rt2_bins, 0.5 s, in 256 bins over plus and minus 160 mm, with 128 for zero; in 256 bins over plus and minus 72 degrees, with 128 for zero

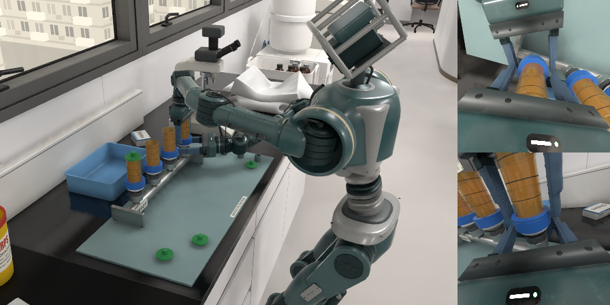R 602 48 949, 82 58 -1, 58 -82 1, 72. L 598 45 987, 0 -2 -100, -23 97 -2, 72. Base. Camera -269 1227 1662, 44 -77 -45, -86 -51 3

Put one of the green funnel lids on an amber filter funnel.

0 114 117 128 128 128 128 88 128 128 143 128 128 135 89 128 128 128
